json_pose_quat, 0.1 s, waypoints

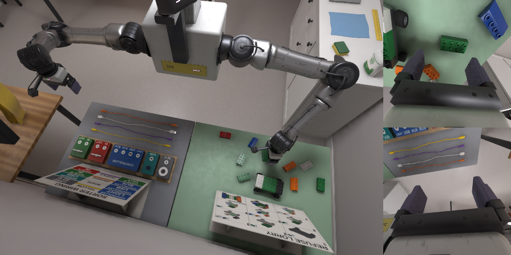R 315 -450 435, 0 0 -100, 0 -100 0, 94. L 296 475 79, 1 0 -100, -99 -14 -1, 84. Camera 689 230 1110, -40 -16 -90, -23 97 -7
{"right": {"position": [0.315, -0.450, 0.435], "rotation": [0.001, 1.000, 0.000, 0.000], "gripper": 0.094}, "left": {"position": [0.296, 0.475, 0.079], "rotation": [0.002, -0.753, 0.658, -0.001], "gripper": 0.084}}

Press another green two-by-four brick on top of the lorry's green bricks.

{"right": {"position": [0.316, -0.449, 0.435], "rotation": [0.001, 1.000, -0.003, 0.000]}, "left": {"position": [0.284, 0.466, 0.069], "rotation": [-0.001, -0.760, 0.649, 0.001]}}
